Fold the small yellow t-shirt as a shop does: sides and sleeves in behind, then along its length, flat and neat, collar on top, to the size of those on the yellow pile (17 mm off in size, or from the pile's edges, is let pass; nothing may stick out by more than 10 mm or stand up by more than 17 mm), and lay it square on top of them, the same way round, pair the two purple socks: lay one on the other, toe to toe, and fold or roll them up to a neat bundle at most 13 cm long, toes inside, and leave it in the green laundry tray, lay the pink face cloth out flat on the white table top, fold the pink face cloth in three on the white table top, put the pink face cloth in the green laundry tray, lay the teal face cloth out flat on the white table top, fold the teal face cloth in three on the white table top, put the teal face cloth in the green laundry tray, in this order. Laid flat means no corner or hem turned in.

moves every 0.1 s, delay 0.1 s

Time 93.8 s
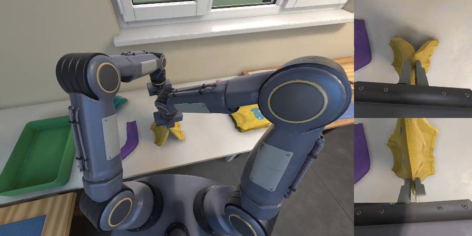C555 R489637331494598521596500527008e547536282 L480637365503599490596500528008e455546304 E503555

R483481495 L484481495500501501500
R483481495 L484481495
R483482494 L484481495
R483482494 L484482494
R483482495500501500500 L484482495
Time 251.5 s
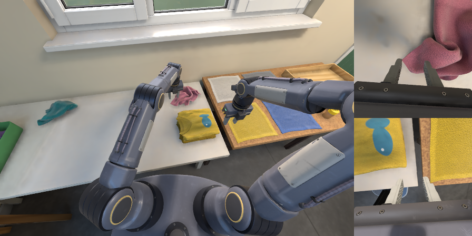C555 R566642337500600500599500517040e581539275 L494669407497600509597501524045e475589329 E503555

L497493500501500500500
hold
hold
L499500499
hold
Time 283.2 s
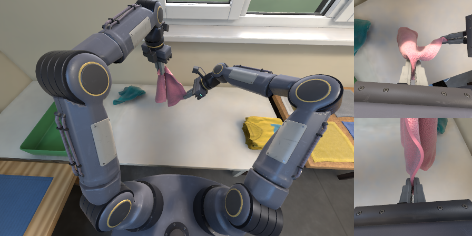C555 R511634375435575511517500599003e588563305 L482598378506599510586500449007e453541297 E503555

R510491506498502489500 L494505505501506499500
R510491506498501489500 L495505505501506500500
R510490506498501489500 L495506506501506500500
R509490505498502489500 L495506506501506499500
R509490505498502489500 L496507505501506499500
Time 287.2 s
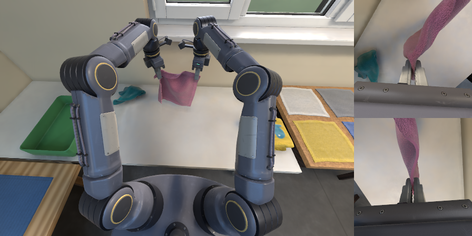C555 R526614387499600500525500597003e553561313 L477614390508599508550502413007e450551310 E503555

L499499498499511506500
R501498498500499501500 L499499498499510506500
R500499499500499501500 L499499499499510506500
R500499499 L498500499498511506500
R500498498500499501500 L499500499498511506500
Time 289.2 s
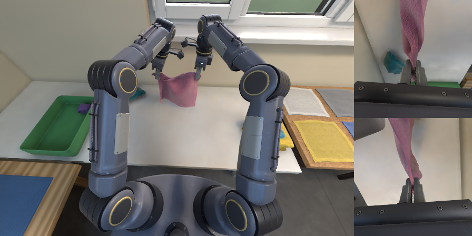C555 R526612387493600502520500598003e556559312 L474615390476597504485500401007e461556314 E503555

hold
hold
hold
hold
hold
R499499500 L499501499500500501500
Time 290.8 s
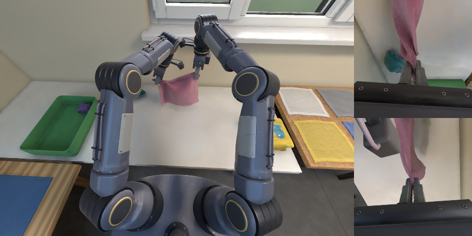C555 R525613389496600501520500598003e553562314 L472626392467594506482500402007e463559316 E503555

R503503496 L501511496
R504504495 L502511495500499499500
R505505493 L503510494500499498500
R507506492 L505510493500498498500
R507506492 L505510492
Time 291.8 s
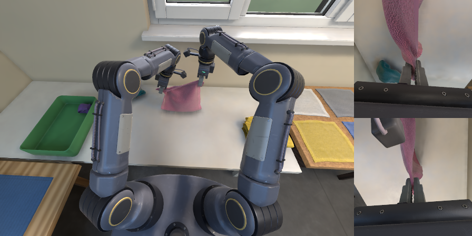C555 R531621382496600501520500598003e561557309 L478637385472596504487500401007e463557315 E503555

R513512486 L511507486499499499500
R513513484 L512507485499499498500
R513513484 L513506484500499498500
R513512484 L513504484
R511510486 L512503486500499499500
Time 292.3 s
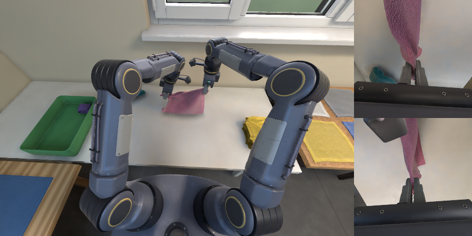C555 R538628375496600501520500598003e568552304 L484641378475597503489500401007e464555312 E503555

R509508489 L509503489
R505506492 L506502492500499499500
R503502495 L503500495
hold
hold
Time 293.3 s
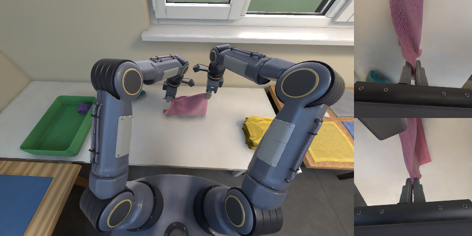C555 R541631371496600501520500598003e571550300 L488642374476597503490500400007e465554311 E503555

hold
hold
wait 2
R499501497 L499501497500499499500
R499504494 L499503494500497499500
R499508490 L499506491500496498500
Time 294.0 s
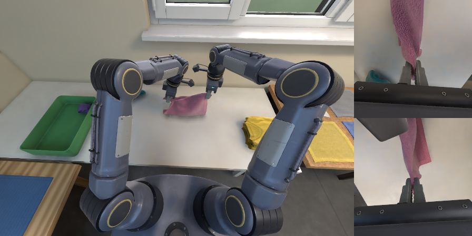C555 R541631371496600501520500598003e571550300 L487642374476597502491500400007e465554311 E503555

R500510487 L500508488500495498500
R499512484 L499510485500494497500
R499514482500501500500 L499511483500493497500
R499515481 L499512482501492497500e500495495
R499515482 L500512483501492497500
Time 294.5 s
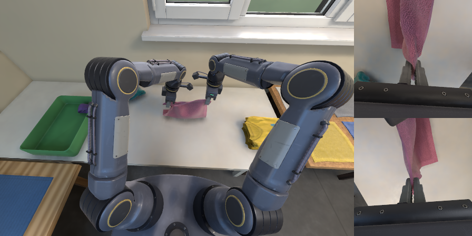C555 R540637365496600501520500598003e572549298 L487647368480598500501500400007e463552309 E503555

R499515482 L499512483500492497500
R498515482500501500500 L499512483500492496500
R498515482 L499512483500492496500
R499515482500501500500 L499512483500492497500
R499515482 L499512483500492497500
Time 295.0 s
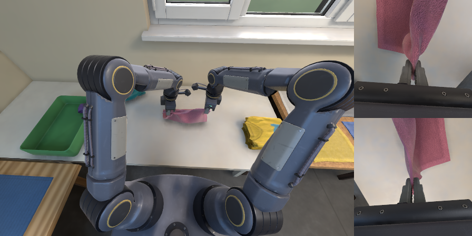C555 R540646356496600501521500598003e574547295 L487654360486599499515501401007e462549307 E503555

R499515483 L500512484501493497500
R499515482500501500500 L499512484501493497500
R499515482 L499512483500492497500
R499515482 L499512483500492497500
R498515482 L500512484501493497500
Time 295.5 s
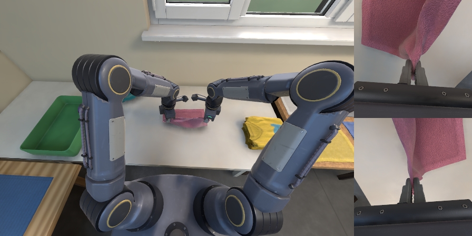C555 R540654347496600501523500597003e574546294 L487661352492600498529500404007e461548305 E503555

R498515481501501500500 L500512484501493497500
R499515482 L500512483501493497500
R499515482501501499500 L499512483501493498500
R499516482501501499500 L500512484502493498500
R499516482 L500512485502493498500
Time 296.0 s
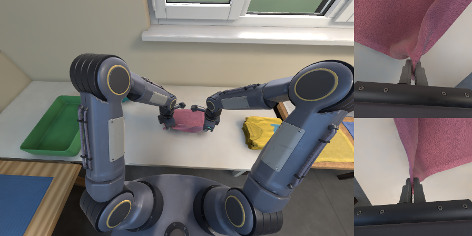C555 R539662338497600502524499597003e573546294 L487667343497600499541500409007e461547304 E503555

R499515482501501500500 L500512484501493498500
R499515482501501500500 L499512484501492498500
R499515482501501500500 L499512484501492498500
R499515482501501500500 L500512484501493497500
R499515483502501499500 L500512485501494497500
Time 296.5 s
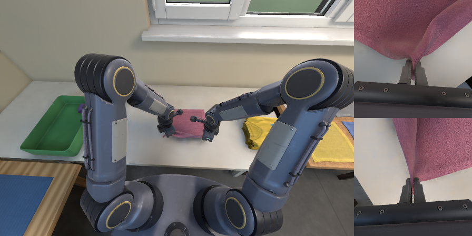C555 R539671329497600504525497597003e569546296 L487674336500600501553501415007e464547304 E503555

R499514484 L499511486501494498500
R499512486 L499510487501494499500
R499509489 L500507491501496499500
R499506492501501500500 L501505493501497499500
hold
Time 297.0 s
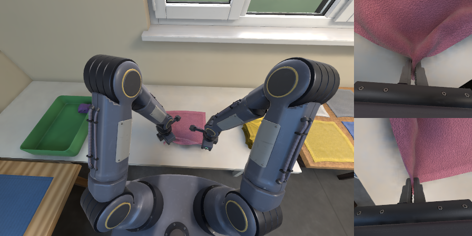C555 R538678322498600505526495596003e561547299 L487680329503600503561500421007e467548305 E503555

R500500498
hold
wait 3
L500499499500500500518
hold
hold
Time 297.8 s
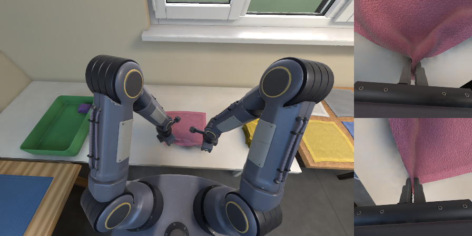C555 R538679321498600506527495596003e559547299 L487680328504600503562500422007e467548304 E503555

hold
hold
L499500499
hold
hold
L500499499500500500510
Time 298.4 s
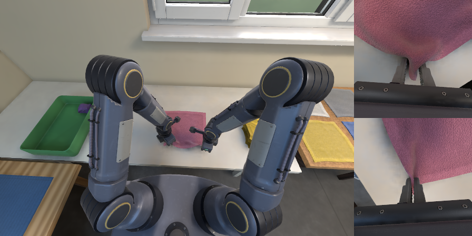C555 R538679321498600506527495596003e559547299 L487680328504600503562500422025e467548305 E503555

hold
R500500499500500500517 L500498500500500500510
R499500498 L500498500
R499499497500500500525 L499498499500500500510
R500498496 L498498497
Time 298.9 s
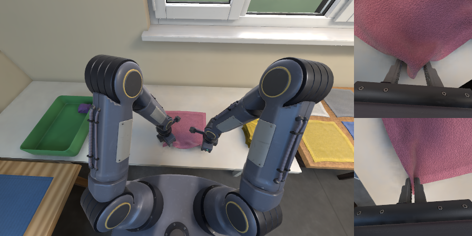C555 R538679321498600506527495596011e559547299 L487680328504600503562500422051e467548304 E503555

R500498495500500500515 L497496496500500500505
R499499494 L496495496
R499498493500500500506 L494493495
R499497492 L493492494
R500495491500500500505 L493491493
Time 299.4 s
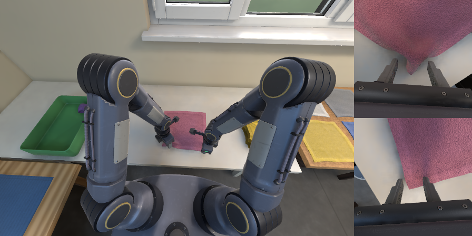C555 R538678318498600506527495596040e559546298 L485678327504600503562500422060e465546303 E503555

R500493490 L493490493
R500490490500500500506 L493489494
R499488490 L493489495
R500488493 L494491495500501500500
R501492496500499500500 L496494497500503500500
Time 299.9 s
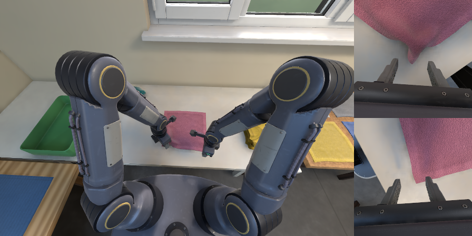C555 R538674314498600506527495596051e560542293 L481673324504600503562500422060e461542298 E503555

R504495499 L496495499500505500500
R507495501500498501500 L494494500500508499500
R509493502499497501500 L492494499500510499500
R510492502499497501500 L491493499501512500500
R510492502499497501500 L490492499501513500497
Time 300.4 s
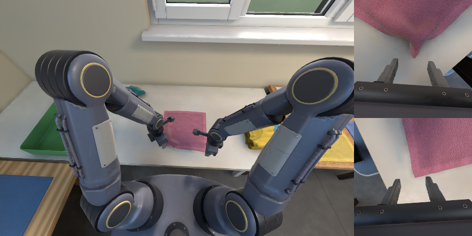C555 R541670314497600505523496597051e567541289 L478670324505600503551500414060e455541296 E503555

R511492501499496501500 L490492499500513500500
R511491501499496500503 L489492499500513500500
R511491502500497500500 L490492499500513500500
R510491502500497501500 L490492498500513500500
R511491502499497501500 L490492499500514499500
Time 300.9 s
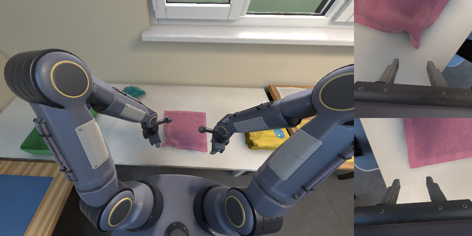C555 R547666315495600504517497598054e575540284 L473666324506600502529500404057e446539293 E503555

R511491502499497501500 L490492499500513499500
R511491502499497501500 L489492499500513500500
R510492501499496501500 L490492499500513500497
R509493502 L491493499500512500500
R508494501500498500500 L493494499500509500500
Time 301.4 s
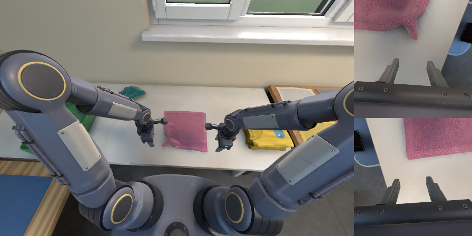C555 R552662316493600501511500599054e581540278 L468662324507600500506500400057e437538290 E503555

R506495500500498500500 L495496499501507500497
R503497500 L497497499501504500497
L499498499500502500497
L500499499500500500497
R500499499
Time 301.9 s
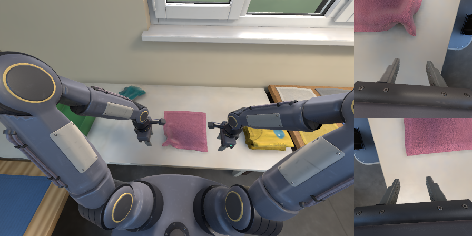C555 R555660317493600501509500600054e583539276 L466660323507600500497500400054e434538288 E503555

hold
hold
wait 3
R500500500
hold
R501500499
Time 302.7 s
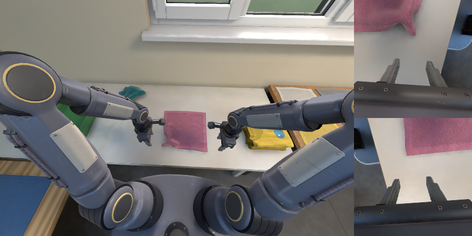C555 R555660317493600501509500600054e583539276 L466660323507600500498500400054e435538288 E503555

hold
hold
L502501499500500500496
L505503499500500501486
L509505499
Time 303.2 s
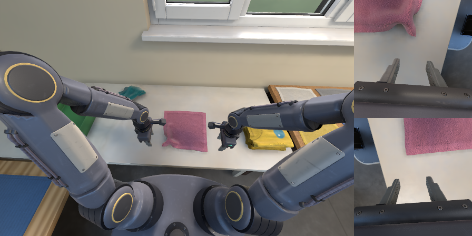C555 R555660317493600501509500600054e583539276 L467661323507600500498500400054e435538288 E503555

L511506499500500501473
L513508499500500502500
L514510499500500502476
L514511499500500502500
L512512499500500502486
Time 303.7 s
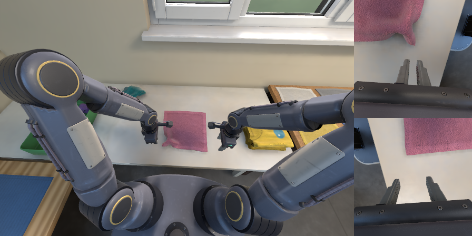C555 R555661317493600501509500600054e583539276 L473665323504600500498500400014e442539293 E503555

L511512499500500503500
L511513499
L509513500
L507514500
L506514500
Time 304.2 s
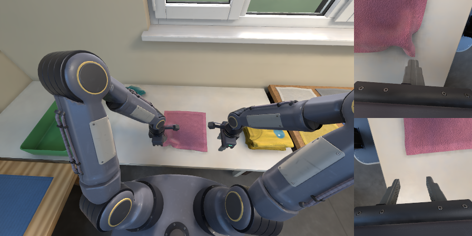C555 R555661317493600501509500600054e583539276 L479672323500600500498500400000e451543300 E503555

L505512500501500500500
L504510500
L502507500
hold
L500500500
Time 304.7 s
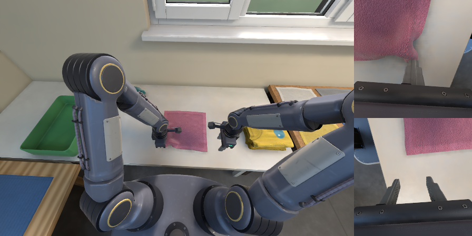C555 R555661317493600501509500600054e583539276 L481678324500600500498500400000e457546304 E503555

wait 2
L499500499
L499502499
L499504499
L500504499
L500504499
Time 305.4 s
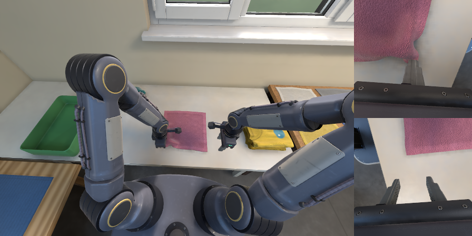C555 R555661317493600501509500600054e583539276 L481679324500600500498500400000e458547305 E503555

L500504499
L500505499
L500505499
L499504499
L499499499
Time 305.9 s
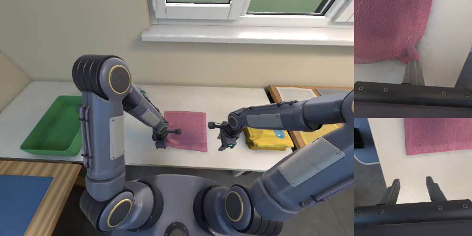C555 R555661317493600501509500600054e583539276 L481681324500600500498500400000e460549307 E503555

hold
hold
hold
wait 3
L499500498
L498501497
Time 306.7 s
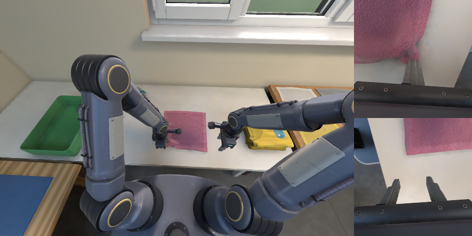C555 R555661317493600501509500600054e583539276 L481681324500600500498500400000e459548306 E503555

L497500496
L496500496
L496501495
L495501495
L495500494
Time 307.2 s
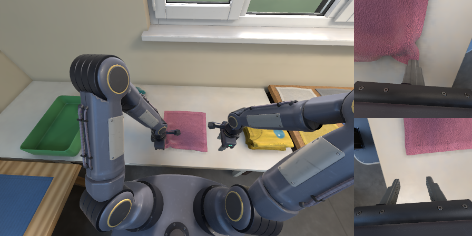C555 R555661317493600501509500600054e583539276 L479681322500600500498500400000e459548306 E503555

L495500494
L495500494
L495500494
L495501494
L495500495
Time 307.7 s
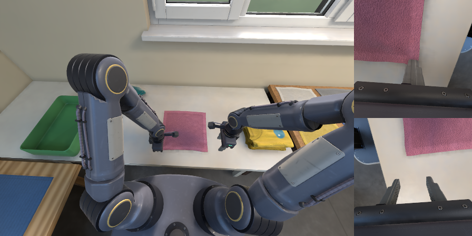C555 R555661317493600501509500600054e583539276 L477681320500600500498500400000e459547305 E503555

L496500495
L496501495
L497501496
L498500497
hold
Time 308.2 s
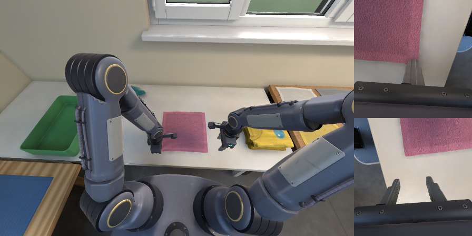C555 R555661317493600501509500600054e583539276 L476681318500600500498500400000e459547304 E503555

hold
R497500499 L499498499500500500510
R495501500500500499500 L499496499500500500509
R492502500500499498500 L500493500
R490502500500499498500 L500490500500500501511
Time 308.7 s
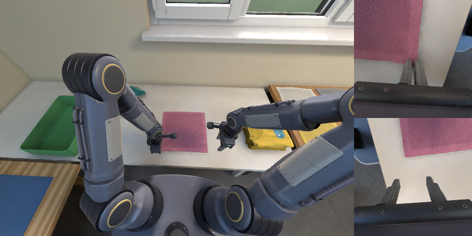C555 R554661317494600501509500600054e582539277 L475680318500600500498500400010e458546304 E503555

R488503500500499498500 L500487500
R487504500500499498500 L500486499500500500521
R488504501500498498500 L500486500
R488504501 L499486501499501500514
R488504501500499499500 L500485503
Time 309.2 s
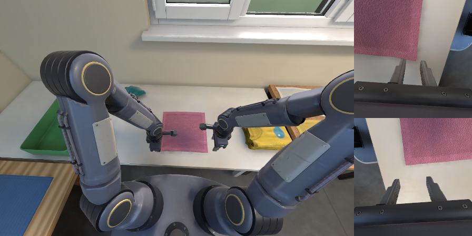C555 R548663318497600500506500600054e578540282 L476673318500600500498500400035e454542299 E503555

R488504500500499498500 L501485504500501500509
R490504500 L501487504
R492503500500499499500 L500489503500501500504
R495502500 L500491503
R496501499500499499500 L500493502
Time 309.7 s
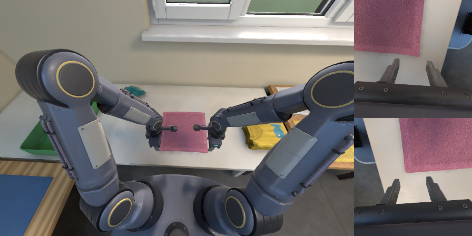C555 R543665318500600500505500600054e574541287 L476667320500600499496499400055e448540295 E503555

hold
hold
hold
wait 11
R499502499 L500502499
R499506499501500500500 L501505499501500500500
